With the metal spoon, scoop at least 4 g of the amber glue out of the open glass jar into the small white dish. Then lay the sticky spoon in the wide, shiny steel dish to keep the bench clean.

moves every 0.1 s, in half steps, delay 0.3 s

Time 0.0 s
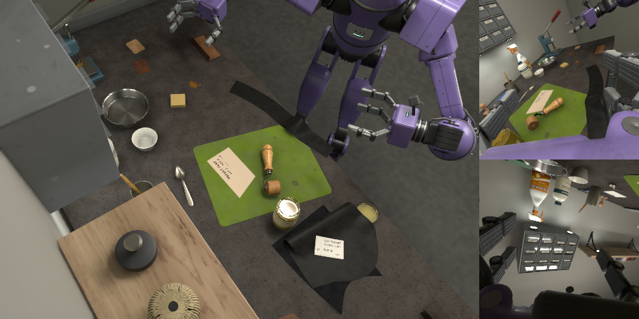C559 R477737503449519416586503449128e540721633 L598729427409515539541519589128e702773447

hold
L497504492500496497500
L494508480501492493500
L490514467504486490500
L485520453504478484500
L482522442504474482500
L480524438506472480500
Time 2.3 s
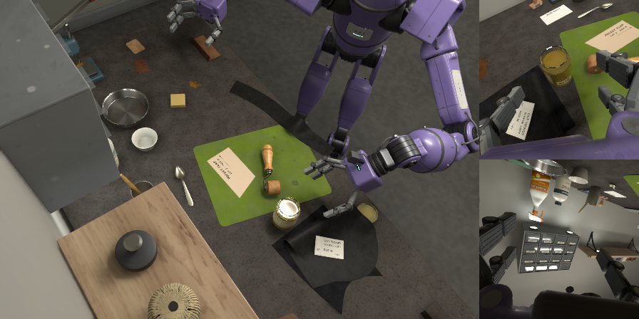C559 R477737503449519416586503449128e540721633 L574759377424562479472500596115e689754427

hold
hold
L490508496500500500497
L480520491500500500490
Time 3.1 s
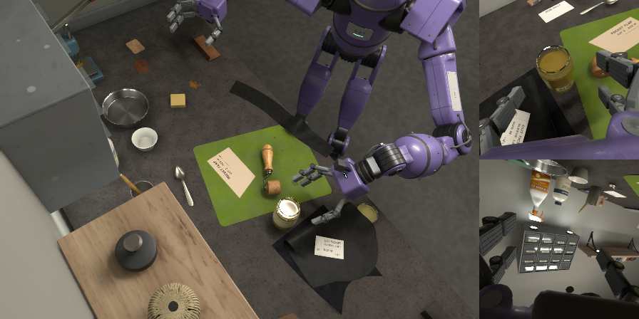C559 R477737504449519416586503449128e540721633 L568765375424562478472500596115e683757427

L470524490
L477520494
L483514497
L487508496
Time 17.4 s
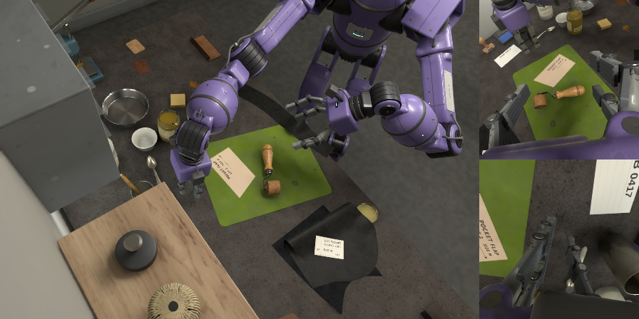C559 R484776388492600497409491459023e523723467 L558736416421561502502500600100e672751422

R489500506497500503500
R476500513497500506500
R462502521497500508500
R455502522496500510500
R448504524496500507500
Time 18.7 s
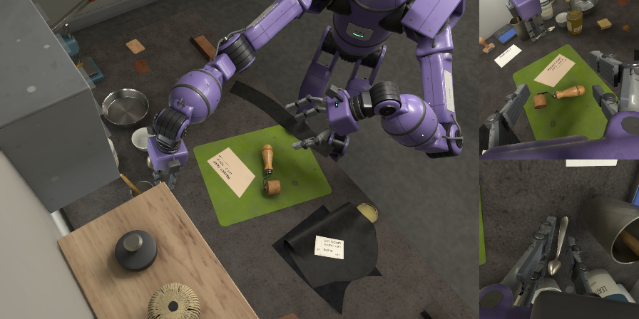C559 R464777396484598493410482460023e515725474 L558736416421561502502500600100e672751422

hold
R500502500
R500506500
R500510500500498500500
R500512500
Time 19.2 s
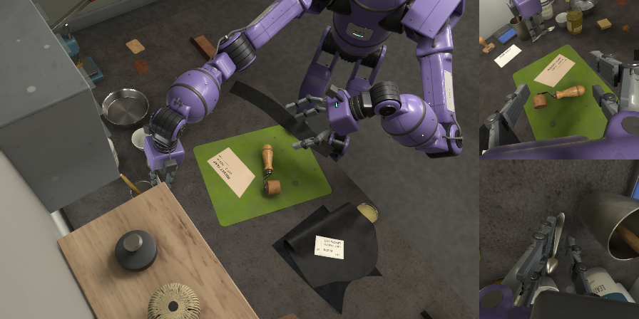C559 R462777397484598493410482460023e515724474 L558736416421561502502500600100e672751422

R501510499
R501508499
R500508500
R500508500
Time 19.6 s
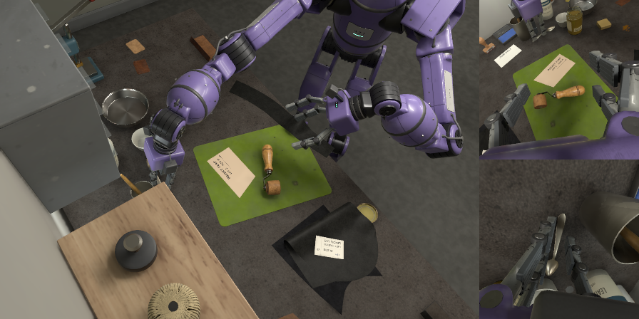C559 R462779397484598492411482459023e515725474 L558736416421561502502500600100e672751422

R500508500
R500508500
R500508500
R500508500
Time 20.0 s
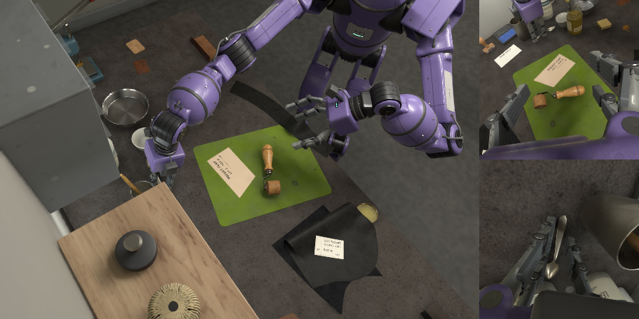C559 R463781396484598492411482459023e515726474 L558736416421561502502500600100e672751422

R500510500
R500514500
R499500499
R499500499
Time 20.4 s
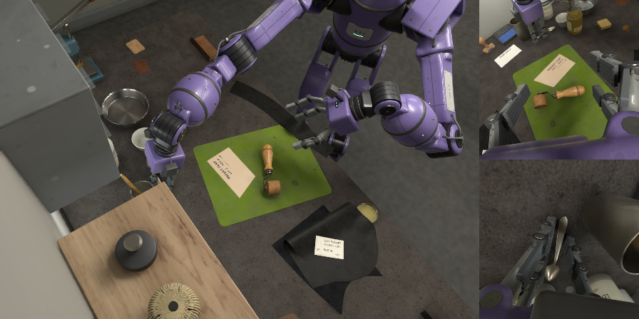C559 R463782397483598492411482459023e515726474 L558736417421561502502500600100e672751422

hold
hold
hold
hold
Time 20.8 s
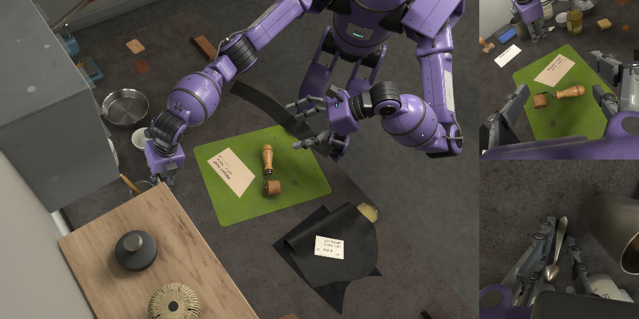C559 R462782396484598493411482459023e516726473 L558736416421561502502500600100e672751422

R500504500500500500477
R500506500
hold
hold
hold
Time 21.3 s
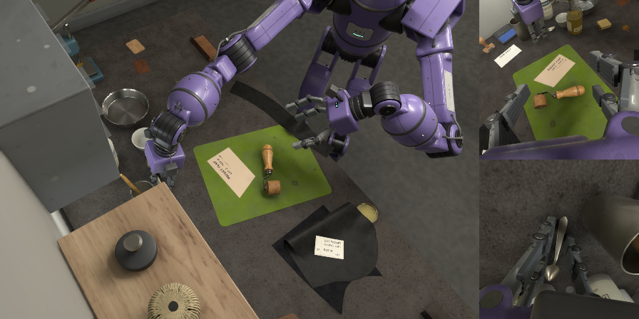C559 R463782396484598492411482459023e515726474 L558736417421561502502500600100e672751422

hold
hold
hold
hold
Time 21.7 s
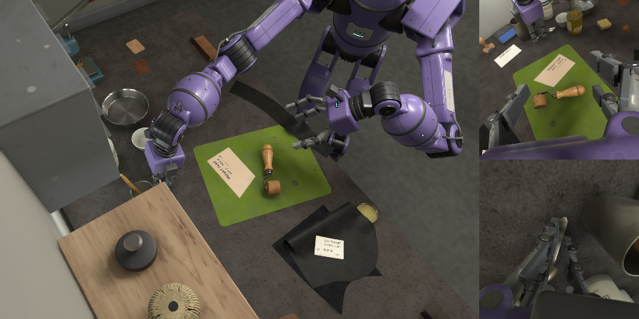C559 R463783396484598492411482459011e516726474 L558736416421561502502500600100e672751422

R499492501499498499500
R499478501497496500500
R497458503493494499500
R499442507489494494500
R501426510484492490500
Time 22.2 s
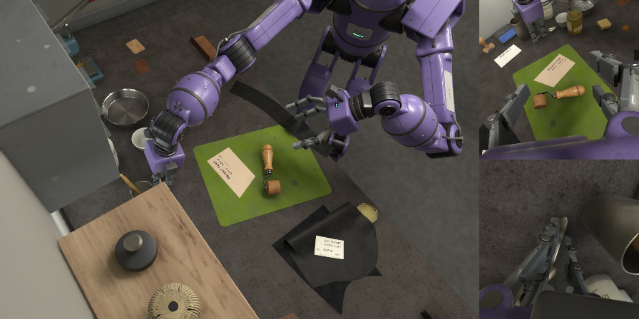C559 R462782396484598492411482458011e515727474 L558736416421561502502500600100e672751422

R503418514480492489500
R503408520476494487500
R504404524475494486500
R507410527473492484500
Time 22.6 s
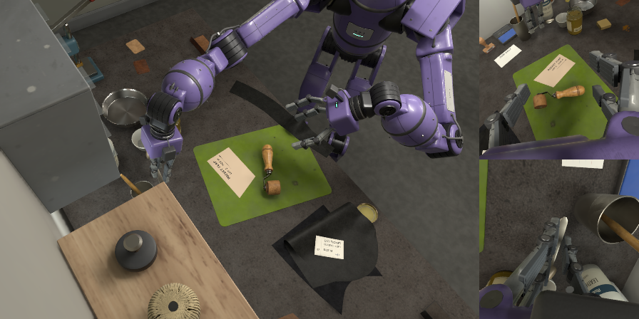C559 R462768398489598481413481455011e509728481 L558736416421561502502500600100e672751422

R510424533473490484500
R513442541475486483500
R514458551476482482500
R515472558477480480500e476528561
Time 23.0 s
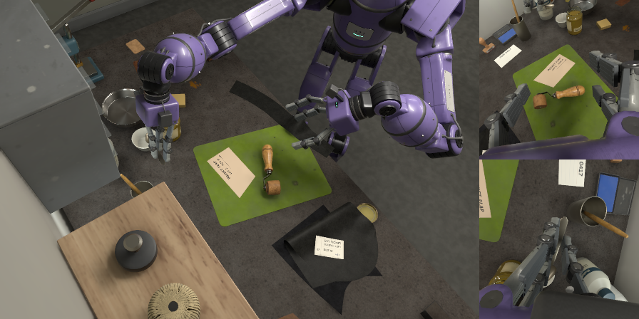C559 R464748404500592462413481454011e501730491 L558736416421561502502500600100e672751422

R517480562479478479500e474524573
R520484565477478480500e471518582
R520484565477478480500e479520578
R518484564479478479500e484516572
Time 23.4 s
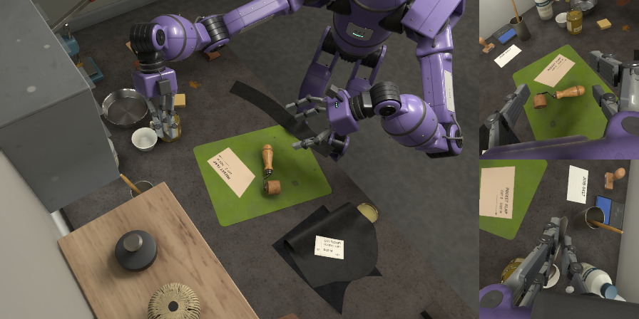C559 R467739415517583447417483446011e495736504 L558736416421561502502500600100e672751422

R515488558479478479500e490518561
R510494550479482479500
R501502541477488477500
R493510530477492477500
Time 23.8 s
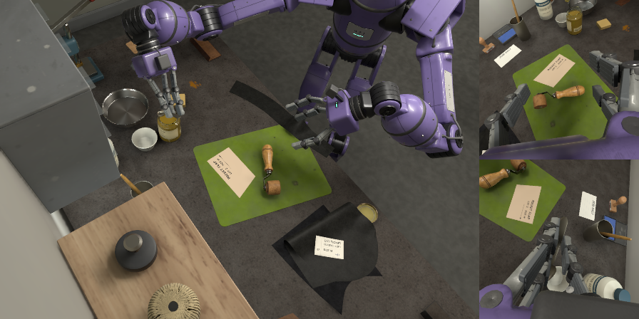C559 R471736429537570439424484436011e491740521 L558736416421561502502500600100e672751422

R489514520480496477500
R490514513486498480500
R491510508490500487500
R494504503494500494500
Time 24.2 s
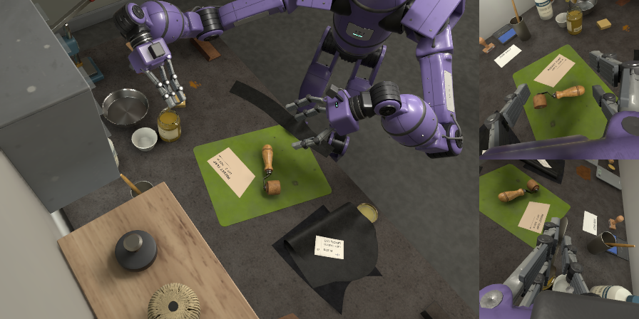C559 R471737438552551432427485433011e491747529 L558736417421561502502500600100e672751422

R499502501
hold
hold
R499512501
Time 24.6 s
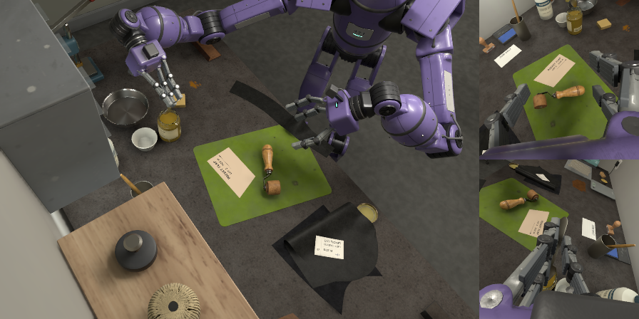C559 R469738439557542429426487434011e493751529 L558736416421561502502500600100e672751422

R499526501
R496538501
R494544503
R497542503
R497538503
